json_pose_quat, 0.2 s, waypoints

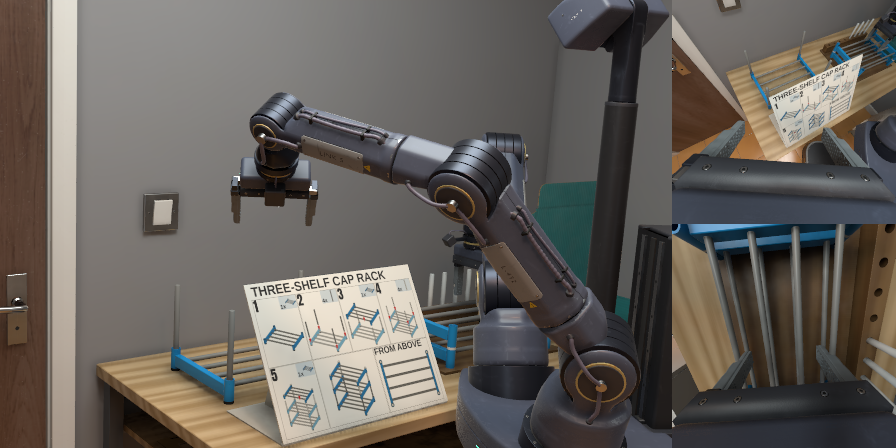R -28 -713 135, 0 0 -100, 47 -88 0, 90. L 522 -104 423, -4 -65 -76, -100 6 0, 110. Base. Camera 631 1385 677, -14 -97 -17, -99 13 6
{"right": {"position": [-0.028, -0.713, 0.135], "rotation": [0.002, -0.970, -0.244, 0.002], "gripper": 0.090}, "left": {"position": [0.522, -0.104, 0.423], "rotation": [0.255, 0.644, -0.680, 0.239], "gripper": 0.110}, "base": [0.000, 0.000, 0.000]}

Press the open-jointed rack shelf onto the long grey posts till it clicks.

{"right": {"position": [-0.028, -0.713, 0.122], "rotation": [0.001, -0.970, -0.244, 0.002]}}
